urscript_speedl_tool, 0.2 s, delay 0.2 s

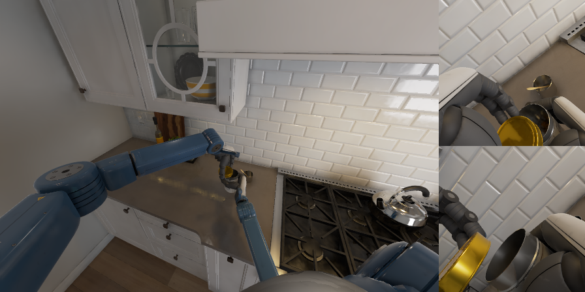R 35 676 708, -73 9 68, 68 1 73, 20, tips 21 39 175, 30 88 176, 7 71 175, -18 80 172, -39 124 155. L 37 576 647, 0 100 -2, -40 -1 -92, 77, tips 22 -16 177, 33 -114 178, 8 -114 178, -15 -61 79, -31 -60 72. Camera 818, 0 54 84, 100 0 0

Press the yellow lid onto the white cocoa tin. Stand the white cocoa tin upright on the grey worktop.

speedl(in_tool([0.002, -0.006, -0.001, 0.02, 0.00, -0.03]), a=5) # right
rq_move(247) # right
set_thumb([0.000, 0.000, 0.000]) # right
set_index([0.000, 0.000, 0.000]) # right
set_middle([0.000, 0.000, 0.000]) # right
set_ring([0.000, 0.000, 0.000]) # right
set_little([0.000, 0.000, 0.000]) # right
speedl(in_tool([0.013, -0.016, -0.001, 0.00, 0.00, 0.00]), a=5) # left
rq_move(138) # left
set_thumb([0.000, 0.000, 0.000]) # left
set_index([0.000, 0.000, 0.000]) # left
set_middle([0.000, 0.000, 0.000]) # left
set_ring([0.000, 0.000, 0.000]) # left
set_little([0.000, 0.000, 0.000]) # left
